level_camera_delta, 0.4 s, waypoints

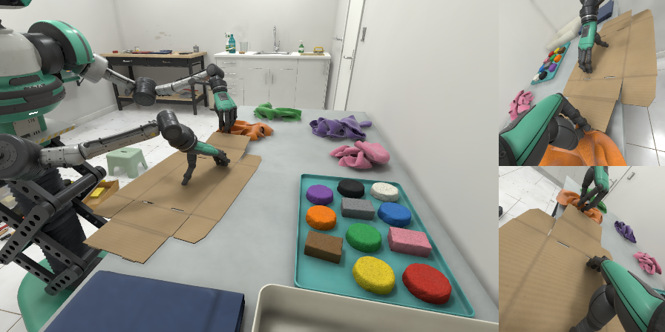R -146 404 701, 2 100 0, 59 -1 80, 96, tips 16 -29 113, 21 122 113, 4 125 113, -13 125 109, -29 119 90. L -109 348 975, -1 100 1, -41 -1 91, 0, tips 8 -44 121, 21 -43 123, 5 -55 129, -12 -44 120, -27 -49 109. Base. Camera 1228, 0 47 88, 100 0 0

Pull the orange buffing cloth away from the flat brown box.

R499515499500500500500t500500500i500501499m500498501r500500500l500501499 L501500504501500500500t511477489i498513493m500518491r500500500l500499500 B500500500
